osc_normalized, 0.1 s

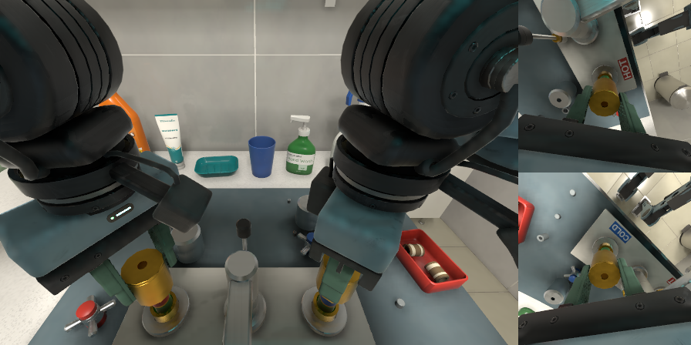R 350 -88 138, 0 1 -100, -82 57 0, 40. L 348 123 138, 1 0 -100, -82 57 0, 40. Base. Camera 221 0 360, 82 0 -58, 0 -100 0

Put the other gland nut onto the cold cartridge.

[0.001, 0.000, -0.038, 0.000, 0.000, 0.000, 0.45, 0.001, 0.000, -0.037, 0.000, 0.000, 0.000, 0.45, 0.000, 0.000, 0.000]
